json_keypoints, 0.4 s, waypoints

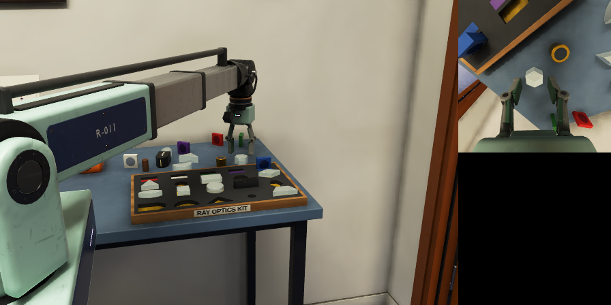R 528 710 43, 0 0 -100, -84 54 0, 49. Base. Camera 235 -493 462, 20 92 -33, 98 -21 -2
{"arm": {"points": [527.7, 709.8, 163.5, 556.6, 691.0, 43.5, 498.5, 728.2, 43.5]}, "base": [0.0, 0.0, 0.000]}

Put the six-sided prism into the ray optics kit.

{"arm": {"points": [527.6, 709.7, 147.0, 556.5, 691.0, 27.0, 498.5, 728.2, 27.0]}, "base": [-0.2, 0.0, 0.000]}
